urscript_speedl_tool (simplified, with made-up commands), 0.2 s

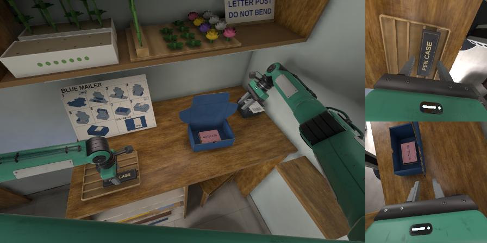R 314 583 616, -53 84 -10, -19 0 98, 33. L -286 683 281, 0 100 0, 28 0 -96, 61. Base. Camera 744, 0 76 65, 100 0 0

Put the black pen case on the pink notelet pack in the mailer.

right: speedl(in_tool([0.000, 0.000, 0.000, 0.00, 0.00, 0.00]), a=5)
right: rq_move(178)
left: speedl(in_tool([0.012, 0.003, 0.080, 0.00, 0.00, 0.00]), a=5)
left: rq_move(122)
set_base([0.000, 0.000, 0.00])
